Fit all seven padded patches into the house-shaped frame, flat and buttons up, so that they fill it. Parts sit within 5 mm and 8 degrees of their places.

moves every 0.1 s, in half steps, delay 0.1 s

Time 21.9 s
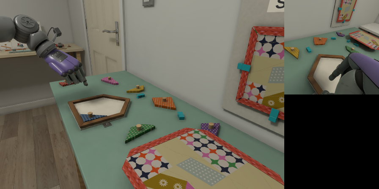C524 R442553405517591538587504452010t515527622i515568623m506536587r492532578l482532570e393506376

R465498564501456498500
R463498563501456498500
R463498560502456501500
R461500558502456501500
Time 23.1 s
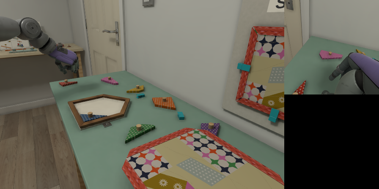C524 R419553440482591538593504536010t515527622i515568623m506536587r492532578l482532570e390507387

R457504550502458501500
R458514546502462501500
R465536534502470501500
R478554521502478501500
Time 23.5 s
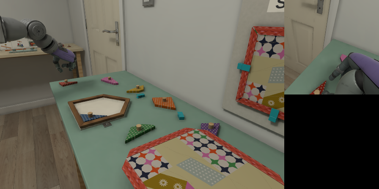C524 R410554450472591532580504560010t515527622i515568623m506536587r492532578l482532570e391508393

R490554510
R496542502
R498522499
hold
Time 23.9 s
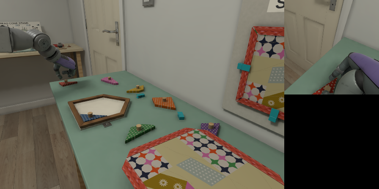C524 R407564453469590529574504567010t515527622i515568623m506536587r492532578l482532570e392516396

hold
hold
R501504498t500503500i501495499
R500512497t500507500i501494499
R500516497t500507500
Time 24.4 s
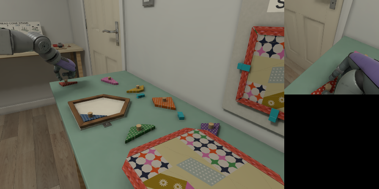C524 R407566453469590529574504567009t515528622i515567623m506536587r492532578l482532570e392517396

R500514497i501495499
R501510498t500504500
R501506498t500499500i500504501
Rt500504498i499504501m500499499r500499499
